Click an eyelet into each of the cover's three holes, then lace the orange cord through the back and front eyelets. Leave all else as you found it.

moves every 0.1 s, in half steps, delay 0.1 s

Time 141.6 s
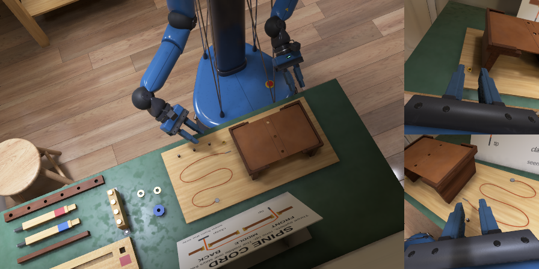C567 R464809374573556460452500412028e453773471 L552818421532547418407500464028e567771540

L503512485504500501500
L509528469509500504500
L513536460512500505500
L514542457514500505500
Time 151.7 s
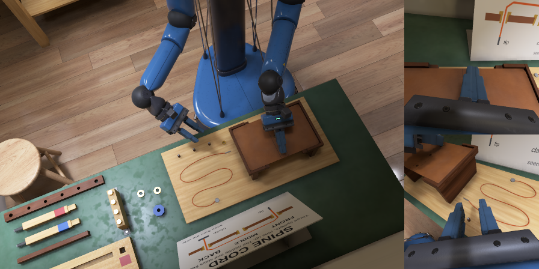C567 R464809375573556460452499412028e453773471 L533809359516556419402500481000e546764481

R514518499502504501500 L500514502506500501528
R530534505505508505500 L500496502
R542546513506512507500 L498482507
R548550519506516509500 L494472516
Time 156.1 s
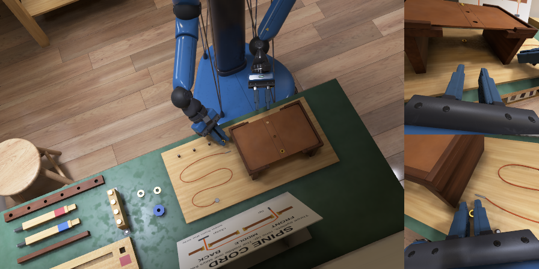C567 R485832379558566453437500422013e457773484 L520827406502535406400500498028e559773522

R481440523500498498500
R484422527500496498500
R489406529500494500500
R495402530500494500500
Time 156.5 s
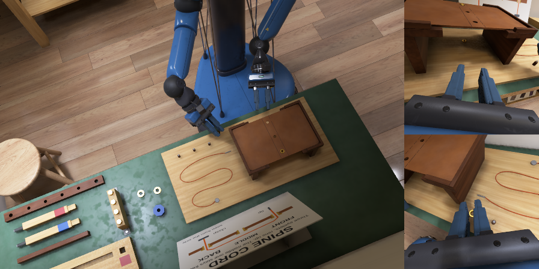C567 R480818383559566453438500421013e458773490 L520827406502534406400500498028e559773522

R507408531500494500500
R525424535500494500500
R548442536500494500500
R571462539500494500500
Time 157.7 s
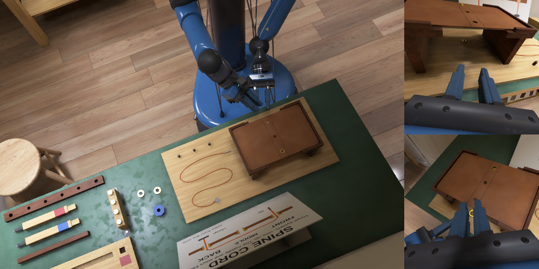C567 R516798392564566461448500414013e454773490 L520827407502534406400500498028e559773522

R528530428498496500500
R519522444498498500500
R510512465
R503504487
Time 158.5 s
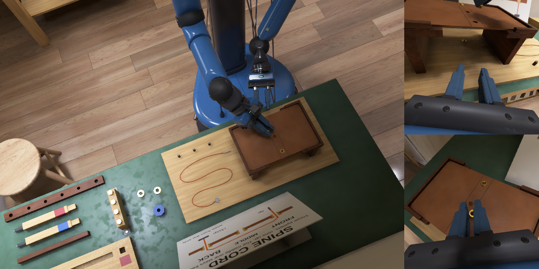C567 R523805376566566463452500412013e460773473 L520827407502534406400500498028e559773522

R520508491
R528510489
R527512492
R519510493500500498500
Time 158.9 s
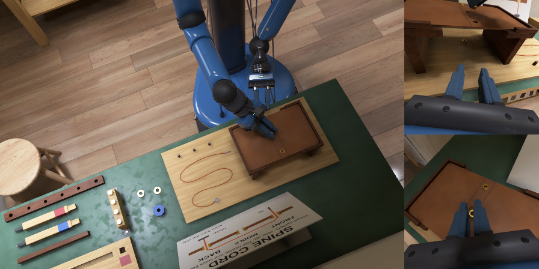C567 R527807374566566464452500412013e461772470 L520827406502535406400500498028e559773522

R508508498
R500508500
R498506500
R500504500
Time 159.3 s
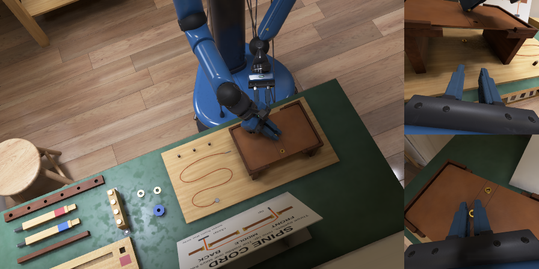C567 R530809373566566464452500412013e461772469 L520827406502535406400500498028e559773522

hold
hold
R500502500500500500510
R500500500500500500509
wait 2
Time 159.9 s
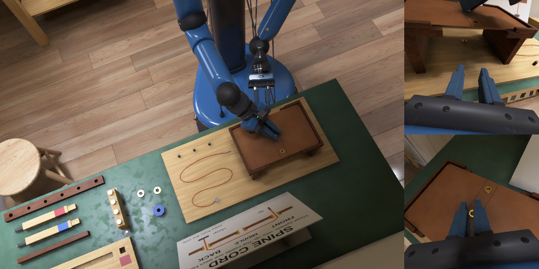C567 R530809373566565463452500412013e461772469 L520827407502534406400500498028e559773522

R500490500
R500482500
R500486500
hold
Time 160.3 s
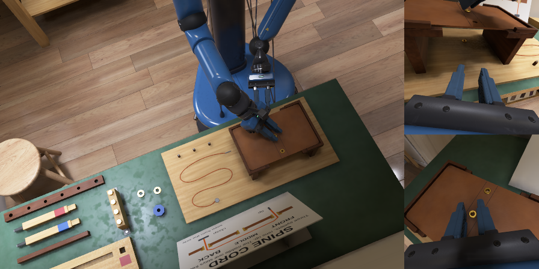C567 R530808373566565463452500412022e461772469 L520827406502535406400500498028e559773522

hold
R500500500500500500478
hold
hold
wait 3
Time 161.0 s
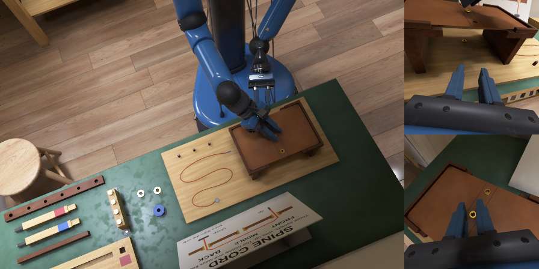C567 R530807373566565463452500412013e461772469 L520827406502535406400500498028e559773522

hold
R500502500
R500506500
R500506500
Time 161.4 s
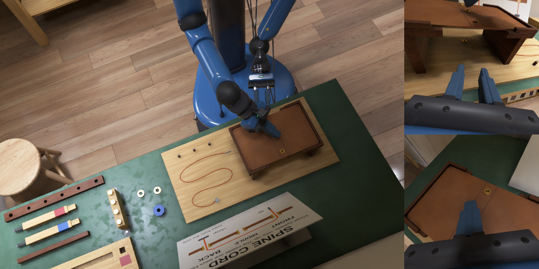C567 R530807373566565463452500412000e461772469 L520827406502535406400500498028e559773522

R500506500
R500508502
R500512502
R500516500
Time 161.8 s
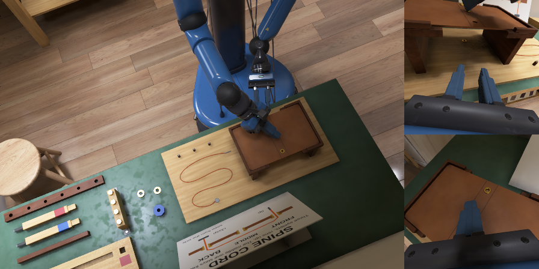C567 R530809373566565463452500412000e461772469 L520827406502535406400500498028e559773522

R498522500
R498528500
R500532500 L501502496500500500500
hold
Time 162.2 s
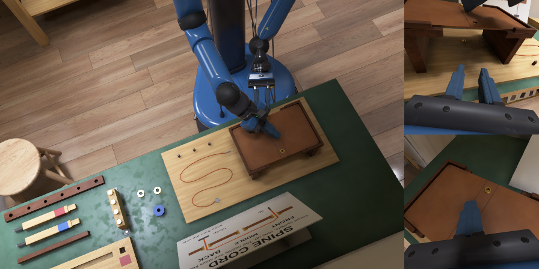C567 R530809373567564462452499412000e461772469 L520827407502534406400500498028e559773522

R500532500505498505500
L501502496
hold
R500530500505500505528 L501502496499500496503
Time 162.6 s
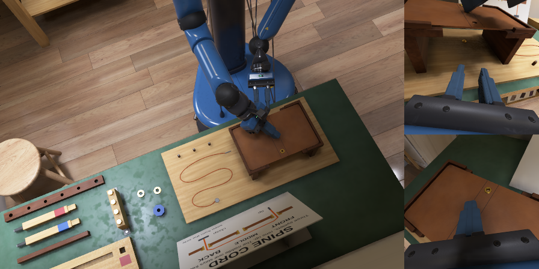C567 R530809373568563463452499412000e461772469 L520827407502534406400500498028e559773522

R500514500 L504496493497504478500
R498496500 L508488492493508454500
R494480501 L510480491490512434500
R486470503 L511476495489514420500
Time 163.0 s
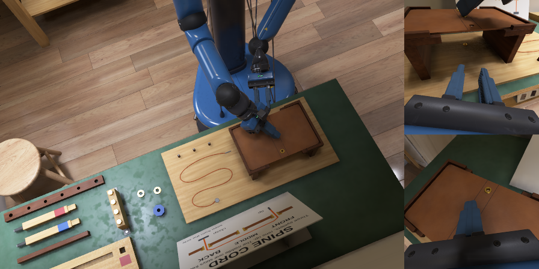C567 R530809373567565464452500412000e461772469 L521826406505531405402518501031e558773522

R465472508 L514472497487516413500
R441478512498500500500 L514472497485516411500
R419482513498500499500 L513474495485516411500
R405484515499500496500 L512474491485514413500
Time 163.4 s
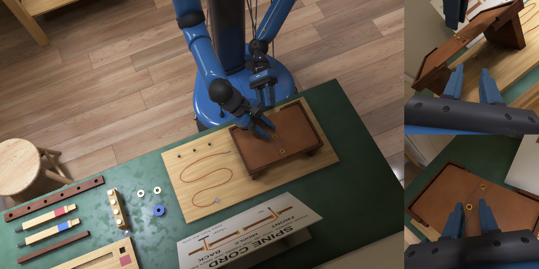C567 R522803375566565464452500412028e460773472 L524820405509516402433574506031e558773521

R399486516499500496500 L512478489487512421500
R399488516 L509482487490512432500
R399488516497500497500 L509484486493508452500
R399488516 L508486482496504474500
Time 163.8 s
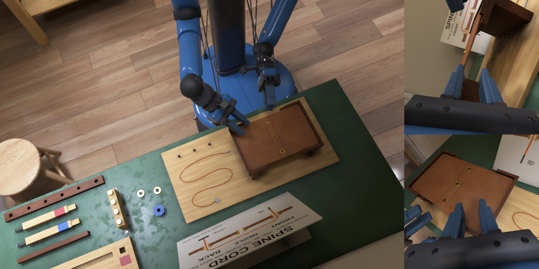C567 R500800378568564463452500412028e457773479 L526815403504502400488599502031e558773521

R403490517500500498500 L507488470500502490500
R411490513499500496500 L505492460
R430492509 L502496456500500500500
R452494505 L501500461
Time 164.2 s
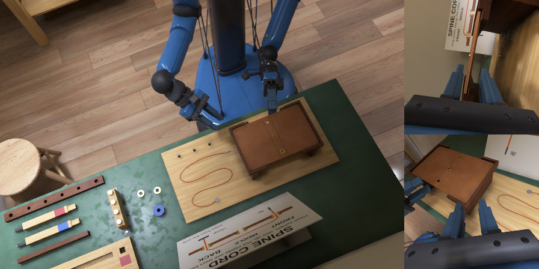C567 R479797382570561462452500412028e457773481 L528813396502500400500600500031e556773518

R474498504500500500500 L503500477
L502500493
hold
hold
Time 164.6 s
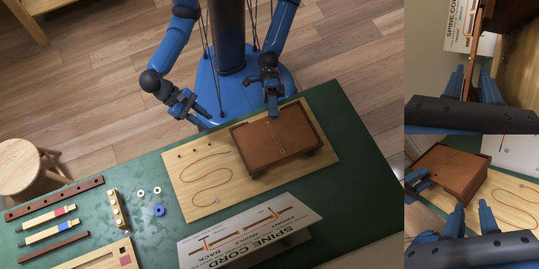C567 R472797383570560462452500412028e456773480 L528813391502500400500600500031e554773513

hold
hold
L498500500
L498500500
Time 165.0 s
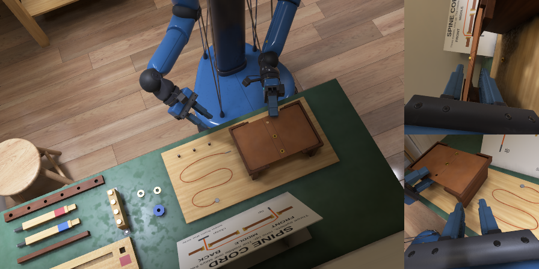C567 R472797383570560462452500412028e457773480 L528813391502500400500600500031e554773513

hold
hold
L500500500500500500469
hold
hold
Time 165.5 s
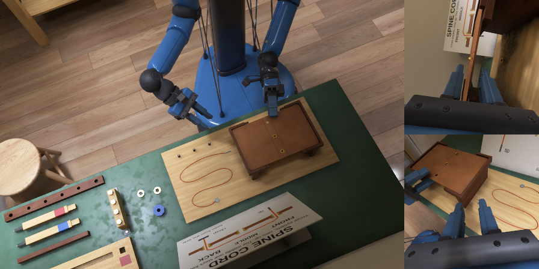C567 R472797383570560462452500412028e456773480 L528813391502501400500600501031e554773513

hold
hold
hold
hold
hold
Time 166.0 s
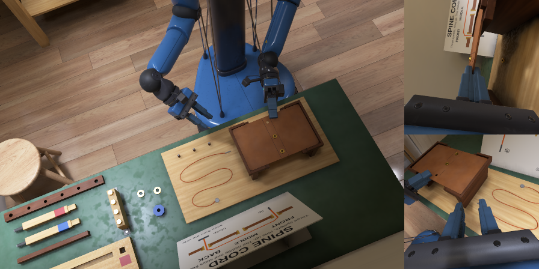C567 R472797383570560462452500412028e456773480 L528812391502500400500600500002e554773513

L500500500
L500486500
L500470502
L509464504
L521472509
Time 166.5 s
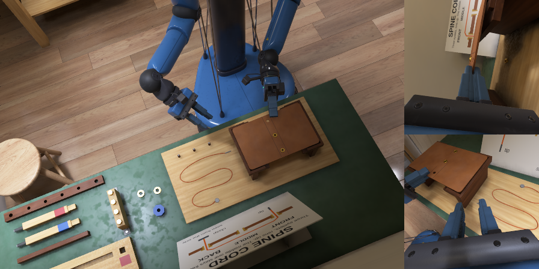C567 R472797383570560462452500412028e456773480 L528809391502501400500600501002e555773515

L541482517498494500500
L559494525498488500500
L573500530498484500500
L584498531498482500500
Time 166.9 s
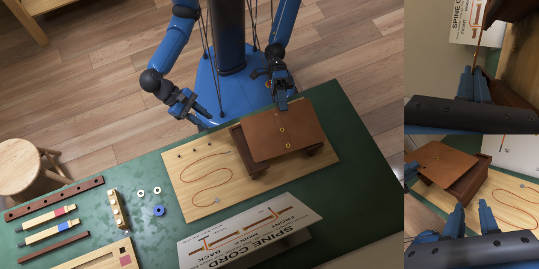C567 R472797383570560462452500412028e456773480 L538806395508501400500600501003e558773522

L586498533500480500500
L584498533500480498500
L584498533498480499500
L586498533498480500500
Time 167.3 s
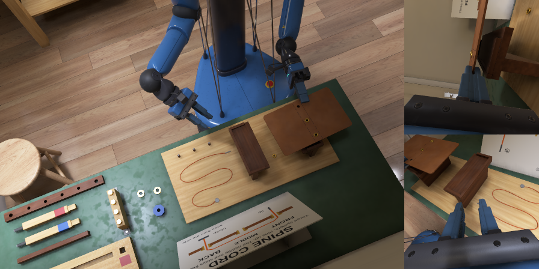C567 R472797383570560462452500412028e456773480 L557806402522501402500600501002e559773530

L586500535500480500500
L585500535500480500500
L582498532498482500500
L577500531498484500500
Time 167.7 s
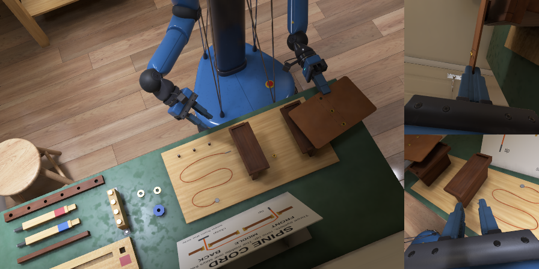C567 R472797383570560462452500412028e456773480 L576806409536501407500600501002e558772536

L561500524500488500500
L543498516
L521498509
L505500503500498500500
